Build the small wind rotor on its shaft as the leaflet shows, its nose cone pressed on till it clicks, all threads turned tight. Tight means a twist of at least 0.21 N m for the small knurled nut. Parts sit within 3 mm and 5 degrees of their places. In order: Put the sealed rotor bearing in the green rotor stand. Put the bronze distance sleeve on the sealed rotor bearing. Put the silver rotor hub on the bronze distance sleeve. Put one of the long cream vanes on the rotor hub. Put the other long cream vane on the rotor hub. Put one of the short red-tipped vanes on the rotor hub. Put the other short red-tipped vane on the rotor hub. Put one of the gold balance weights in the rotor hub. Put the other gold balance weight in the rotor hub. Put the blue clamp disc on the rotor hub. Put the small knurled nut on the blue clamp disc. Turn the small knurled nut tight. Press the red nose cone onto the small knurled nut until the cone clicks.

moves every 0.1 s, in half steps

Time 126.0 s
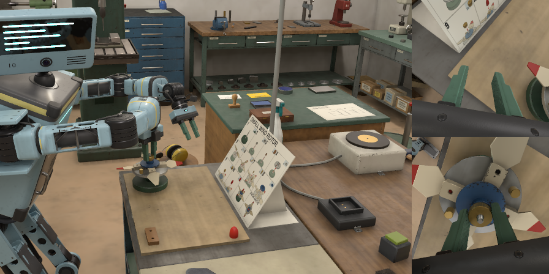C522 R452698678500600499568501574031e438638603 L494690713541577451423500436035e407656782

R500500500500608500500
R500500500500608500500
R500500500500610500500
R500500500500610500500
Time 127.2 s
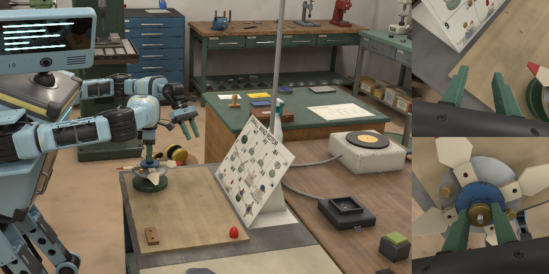C522 R452698678500600500496500400031e438633603 L494690713541577451423500436035e407656782

R502500501500610500500e497484503
R502500501500610500500
R502500501500608500500
R502500501500608500500
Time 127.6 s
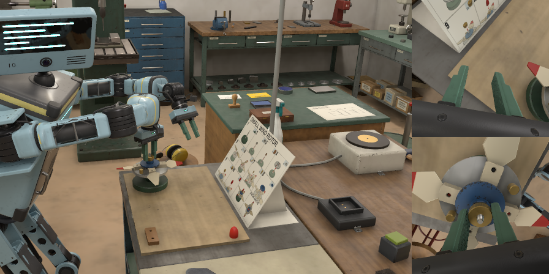C522 R452698678500600500425499434031e437630604 L494690713541577451423500436035e407656782

R502500501500606500500
R500500500500572500500
R500500500500530500500
hold
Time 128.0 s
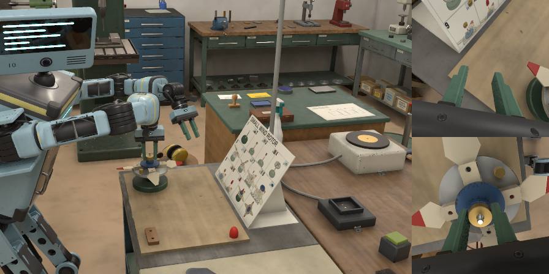C522 R452698678500600500402500481031e437628604 L494690713541577451423500436035e407656782

hold
R500500500500500500510
hold
hold
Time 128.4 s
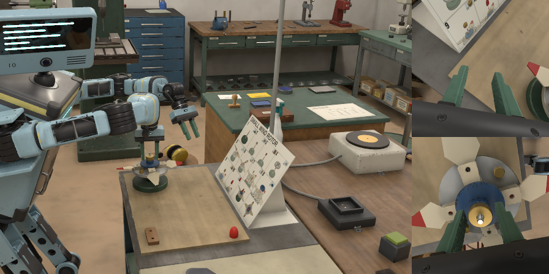C522 R452698678500600500402500482041e437628604 L494690713541577451423500436035e407656782

hold
R500500500500496500500
R500500500500462500500
R500500500500420500500
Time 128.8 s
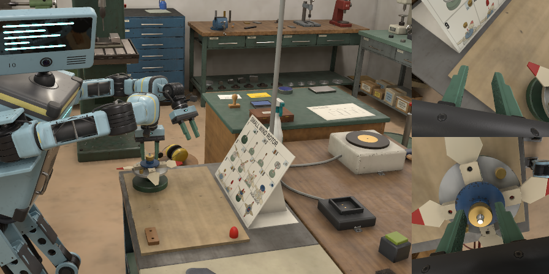C522 R452698678500600500404500470041e437629604 L494690713541577451423500436035e407656782

R500500500500398500500
R502500501500392500500
R500500500500390500500
R500500500501390498500
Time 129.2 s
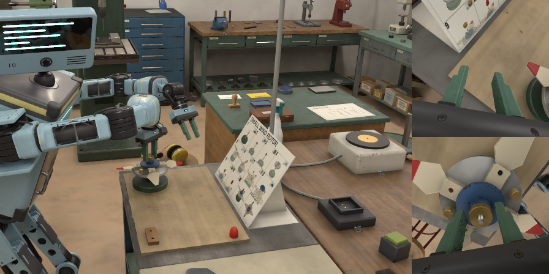C522 R452698678499600500454499411041e438632603 L494690713541577451423500436035e407656782

R500500500501392498500e501504498
R500502500498392499500
R500500500498392499500
R500502500500392500500
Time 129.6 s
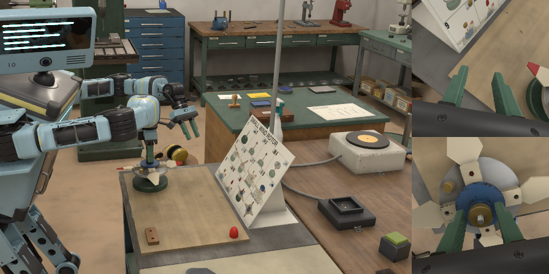C522 R452698678500600499532499405041e438634603 L494690713541577451423500436035e407655782

R500500500500392500500
R500500500500392500500
R500500500500390500500
R500500500500390500500
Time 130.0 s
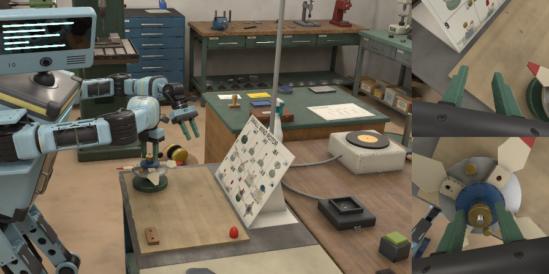C522 R452698678500600500591500459041e438636603 L494690713541577451423500436035e407655782

R500500500500392500500
R500500500500392500500
R500500500500392500500
R500500500500392500500
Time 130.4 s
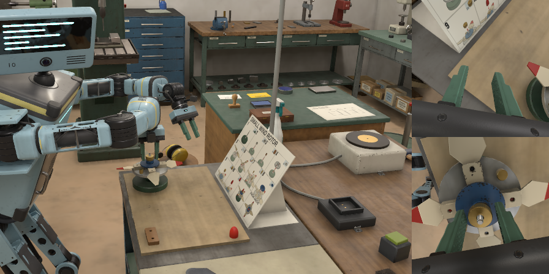C522 R452698678500600500593500538041e438638603 L494690713541577451423500436035e407655782

R500500500500392500500
R500500500498390499500
R501500498498390499500
R500500500500392500500
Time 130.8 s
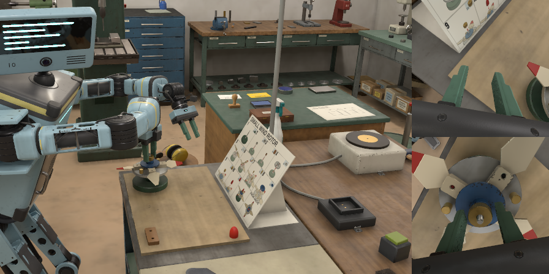C522 R452698678500600499536501593041e438639603 L494690713541577451423500436035e407655782

R500500500500392500500
R500500500500392500500
R500500500500392500500e501498498
R500500500500392500500
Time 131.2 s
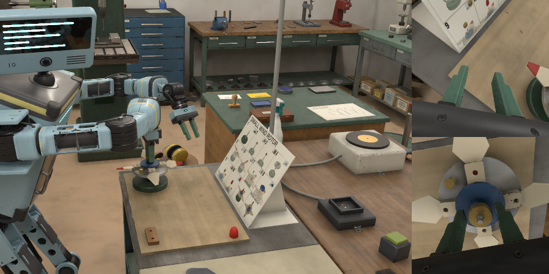C522 R452698678500600500457500590041e439640602 L494690713541577451423500436035e407655782

R500500500498390499500
R500500500498394499500
R500500500500428500500
R500500500500470500500
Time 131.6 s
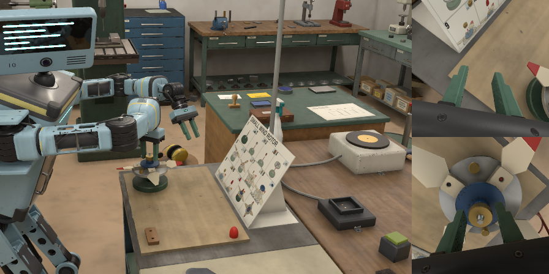C522 R452698678500600500409500541041e439641602 L494690713541577451423500436035e407656782

hold
R500500500500500500460
hold
hold
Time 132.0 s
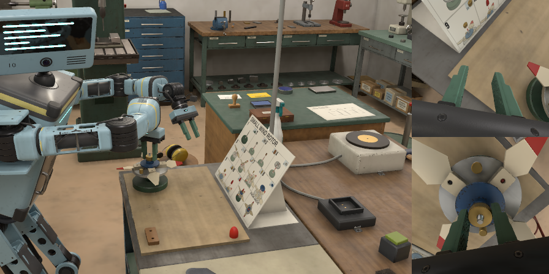C522 R452698678500600500408500538032e439641602 L494690713541577451423500436035e407656782

hold
R500500500500504500500
R500500500500536500500
R500500500500578500500
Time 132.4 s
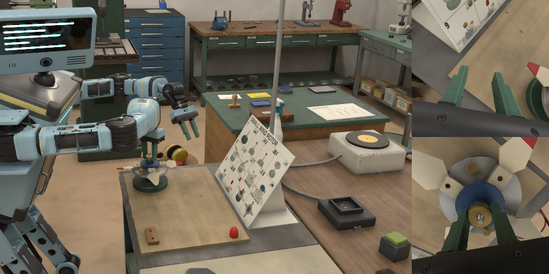C522 R452698678500600500416500555031e439641602 L494690713541577451423500436035e407656782

R500500500500600500500
R500500500500604500500
R500500500500606500500
R500500500500606500500e499492502
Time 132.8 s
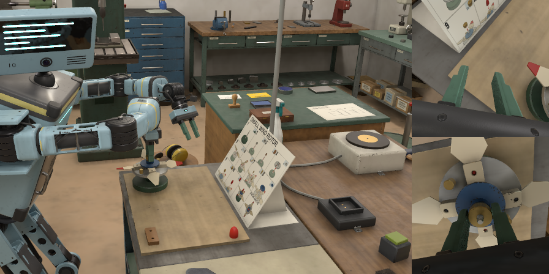C522 R452698678500600499479501598031e439640603 L494690713541577451423500436035e407656782

R500500500500606500500
R500500500500606500500
R500500500500606500500
R500500500500606500500
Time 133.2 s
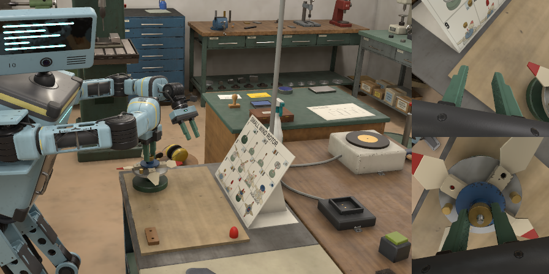C522 R452698678500600499555501583031e438639603 L494690713541577451423500436035e407656782

R500500500500606500500
R500500500500606500500e499488498
R500500500500606500500
R500500500500606500500
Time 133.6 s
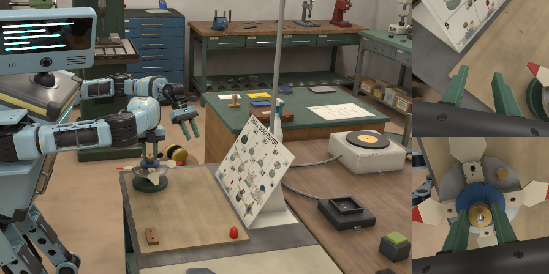C522 R452698678500600499598501519031e438637603 L494690713541577451423500436035e407656782

R500500500501606498500
R500500500501606498500
R500500500500606500500
R502500501500604500500
